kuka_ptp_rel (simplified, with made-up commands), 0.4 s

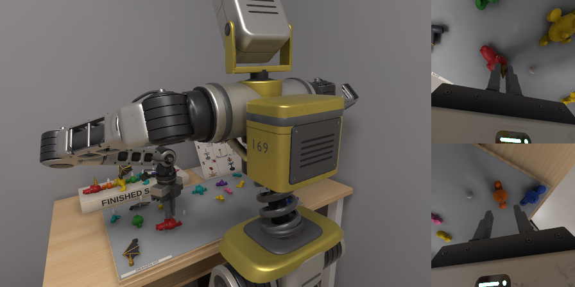R joints 83 72 -124 135 -122 64 -57, 254 -265 69, 0 1 -100, -79 -61 -1, 42. L joints 72 44 -105 118 -116 73 110, 330 148 57, 0 0 -100, 50 -87 0, 12. Torso joints 432. Base. Camera -405 377 516, 83 -48 -27, -51 -86 -4

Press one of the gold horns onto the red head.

R: PTP_REL {A1 0.08, A2 -0.10, A3 0.06, A4 -0.12, A5 0.25, A6 0.04, A7 -0.10}
L: PTP_REL {A1 -1.08, A2 -0.56, A3 -0.33, A4 -1.31, A5 -0.88, A6 -0.86, A7 -0.22}
L: GRIP(0.0)
